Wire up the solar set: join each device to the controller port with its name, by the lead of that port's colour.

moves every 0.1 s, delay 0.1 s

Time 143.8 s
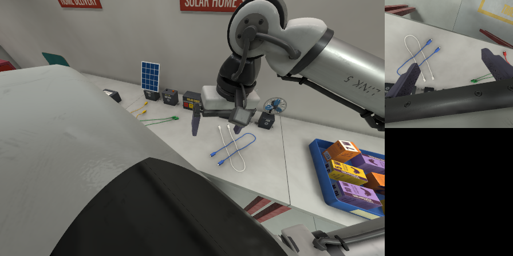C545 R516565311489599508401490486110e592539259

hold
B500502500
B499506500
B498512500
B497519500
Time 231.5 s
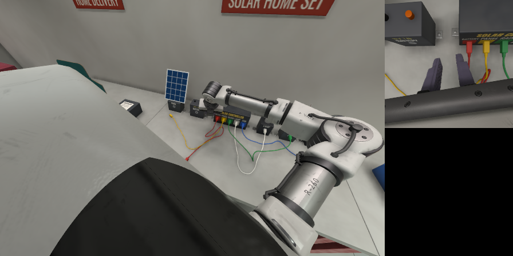C545 R521613392507585552599500487026e581557297

R439502521500472501500e476514530
R439505521500472501500e474517530
R440506521501472500500e470516530
R441509521501472500500e467519530
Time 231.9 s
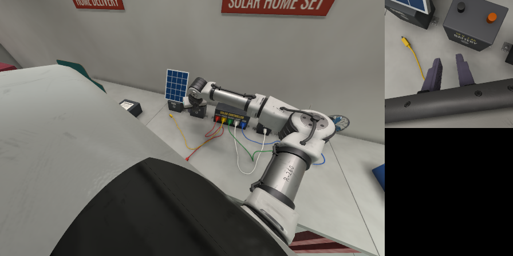C545 R496614400486586550596500527026e571562309

R443512521501474500500e464521529
R451516519501481501500e465519525
R460519515500488500500
R476518510500494500500
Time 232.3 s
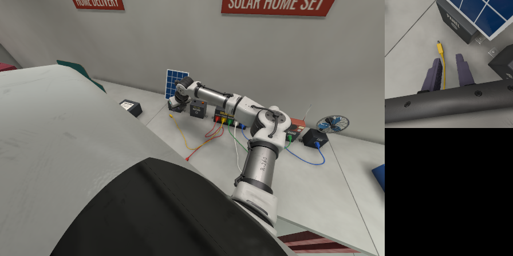C545 R473619408470585542581500558026e556569321

R489515505
R499509502
hold
hold
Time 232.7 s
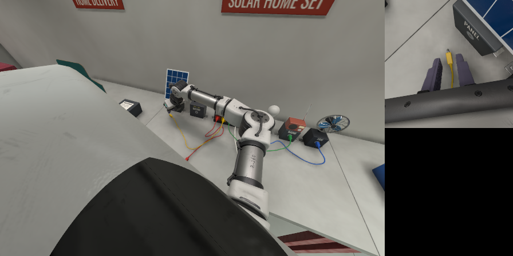C545 R466625411467585540578500563026e550573324

hold
R498506502
R496513503
R495520503
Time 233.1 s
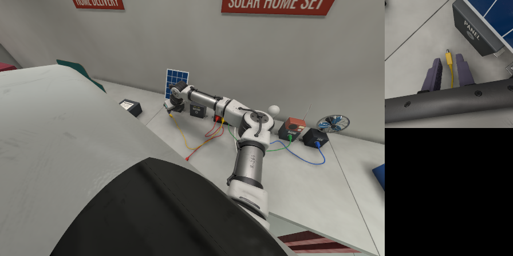C545 R466626411467585541578500563026e550574325

R496521503e496510502
R498519502e497507502
R499513501e499504500
R499507500
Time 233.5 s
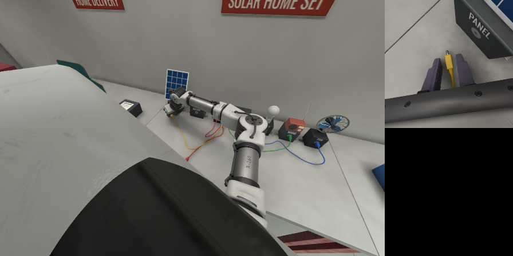C545 R464634412467585541578500563026e548578326

hold
hold
R500500500500500500474
hold
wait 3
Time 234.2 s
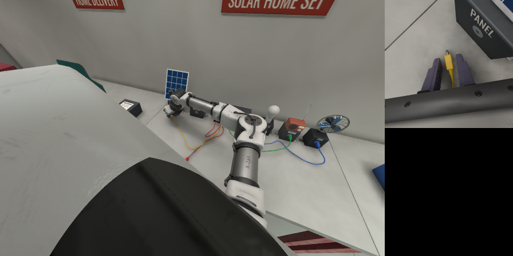C545 R464635412467585541578500563026e548579326

hold
hold
hold
R500495500500502500500
R501490500500506500500
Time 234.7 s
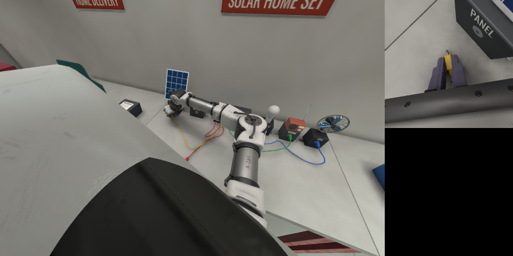C545 R464635412467585541578500563011e548579326

R502487501500517500500
R502487502500529500500
R502488502500538500500e482478506
R502488501500542500500e474477508
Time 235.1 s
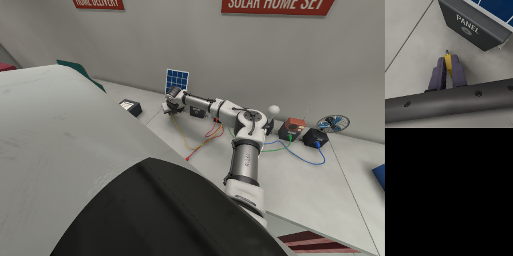C545 R465630413480585548593500537011e547574326

R502488500500543500500e468481509
R500488501500542500500e461487510
R495491503500535500500
R491494506500526500500
